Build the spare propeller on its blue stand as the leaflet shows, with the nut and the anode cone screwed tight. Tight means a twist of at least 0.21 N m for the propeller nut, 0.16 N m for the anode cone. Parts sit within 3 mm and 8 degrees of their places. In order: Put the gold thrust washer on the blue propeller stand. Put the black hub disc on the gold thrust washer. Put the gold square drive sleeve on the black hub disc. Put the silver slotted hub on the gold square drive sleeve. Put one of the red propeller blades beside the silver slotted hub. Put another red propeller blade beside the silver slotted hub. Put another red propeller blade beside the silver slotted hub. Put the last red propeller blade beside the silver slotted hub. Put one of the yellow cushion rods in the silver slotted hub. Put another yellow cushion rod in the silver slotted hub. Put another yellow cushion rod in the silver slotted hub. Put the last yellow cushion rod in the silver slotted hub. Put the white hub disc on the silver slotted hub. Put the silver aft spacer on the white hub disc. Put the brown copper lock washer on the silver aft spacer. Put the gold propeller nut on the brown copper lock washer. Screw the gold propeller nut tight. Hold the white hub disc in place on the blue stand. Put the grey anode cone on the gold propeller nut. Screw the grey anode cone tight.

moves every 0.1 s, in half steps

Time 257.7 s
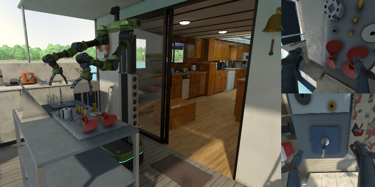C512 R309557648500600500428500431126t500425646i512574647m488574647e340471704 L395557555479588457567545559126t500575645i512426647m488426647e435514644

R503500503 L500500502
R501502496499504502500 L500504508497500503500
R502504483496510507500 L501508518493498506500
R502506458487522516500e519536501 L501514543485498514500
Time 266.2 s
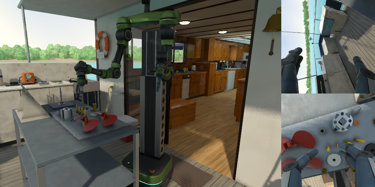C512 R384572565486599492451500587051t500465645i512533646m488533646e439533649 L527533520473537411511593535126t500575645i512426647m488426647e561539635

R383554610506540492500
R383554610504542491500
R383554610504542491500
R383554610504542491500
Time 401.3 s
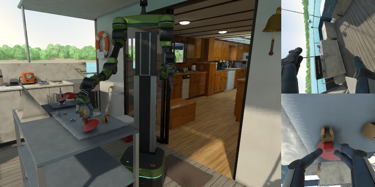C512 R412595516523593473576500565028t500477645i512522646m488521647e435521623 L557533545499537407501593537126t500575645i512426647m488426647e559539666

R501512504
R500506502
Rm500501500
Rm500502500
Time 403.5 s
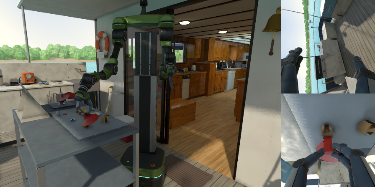C512 R412586517523594473576500565013t500486645i512518647m488513645e436523625 L557533545499537407501593537126t500575645i512426647m488426647e559539666

R500470502t500513495i500485495m500495499
Rm500494498
R500494502t500512495
hold
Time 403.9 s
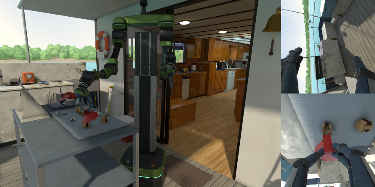C512 R412582517523594474576500565012t500486645i512519647m488513646e436523626 L557533545499537407501593537126t500575645i512426647m488426647e559539666

hold
R493492512500502500500
R482484525500506500500
R460476555500514498500
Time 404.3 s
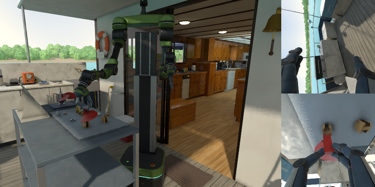C512 R410581518523594473577499564012t500486645i512519647m488513646e436524627 L557533545499537407501593537126t500575645i512426647m488426647e559539666

R438472582500520498500
R420470607500528498500
R409470620500532498500
R404474627500534498500
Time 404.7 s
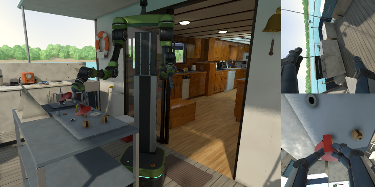C512 R397576535519593470586499551012t500486645i512519647m488513646e435530638 L557533545499537407501593537126t500575645i512426647m488426647e559539666

R402476628500536498500
R402478628499538496500
R402478628499538496500
R402480628500540498500
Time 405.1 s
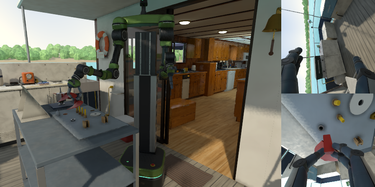C512 R381572555514593465595497532012t500486645i512519647m488513646e435534651 L557533545499537407501593537126t500575645i512426647m488426647e559539666

R402482628500540498500
R402482628500542498500
R402482628500542498500t500511496i500484494
R404484627500542498500
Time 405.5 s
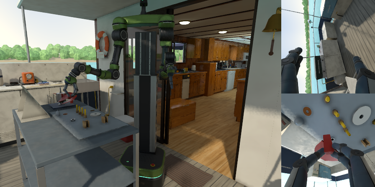C512 R364569575507592462600496509012t500486645i512519647m488513646e435536659 L557533545499537407501593537126t500575645i512426647m488426647e559539666

R404484625500542498500
R404486625500544500500
R404486625498544500500
R404486625498544500500
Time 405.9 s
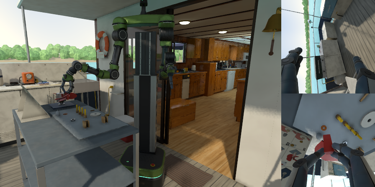C512 R348566596498592460599495485012t500486645i512518647m488512646e433537664 L557533545499537407501593537126t500575645i512426647m488426647e559539666

R404486625498544500500
R404486625500544498500
R404488625500544498500
R404490625498542500500
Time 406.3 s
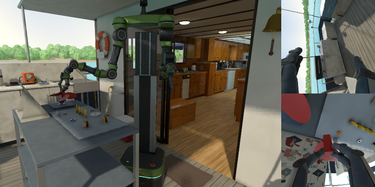C512 R331564616490591461592494461012t500486645i512518647m488512646e429536666 L557533545499537407501593537126t500575645i512426647m488426647e559539666

R404490627498542500500
R404490627498542500500
R404492627498540500500
R405494623498538500500
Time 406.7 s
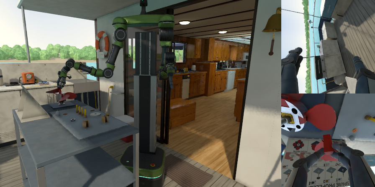C512 R315563636481591463581493441012t500486645i512518647m488512646e421534668 L557533545499537407501593537126t500575645i512426647m488426647e559539666

R410498618498536500500
R423502602500532500500
R437504586500526502500
R456508561500518502500
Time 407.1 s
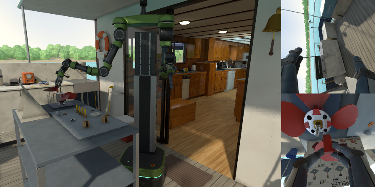C512 R301563652475591466569492428012t500486645i512518647m488512646e412531671 L557533546499537407501593537126t500575645i512426647m488426647e559539666

R472510538
R486508520
R494504510500502502500
hold
